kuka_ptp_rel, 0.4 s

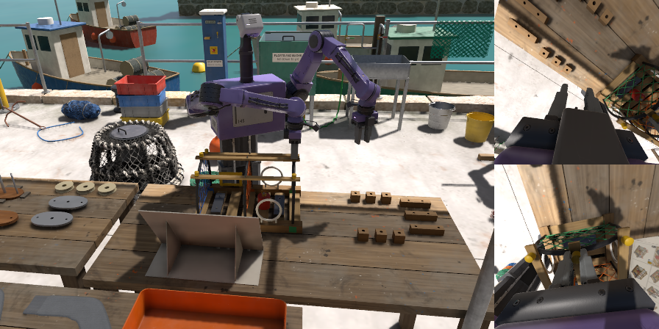R joints 117 4 73 93 91 89 -9, 408 80 290, 0 0 -100, 90 -43 0, 17. L joints 160 9 -10 100 12 -69 10, 491 350 347, 0 1 -100, -1 -100 -1, 34. Torso joints 831. Base. Camera 1763 -593 1033, -84 29 -46, 33 94 -2

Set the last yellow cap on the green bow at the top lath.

R: PTP_REL {A1 -0.11, A2 0.05, A3 0.06, A4 -0.25, A5 0.25, A6 0.22, A7 -0.40}
R: GRIP(33.9)
L: PTP_REL {A1 -0.05, A2 -0.01, A3 0.02, A4 -0.07, A5 0.03, A6 -0.05, A7 0.03}
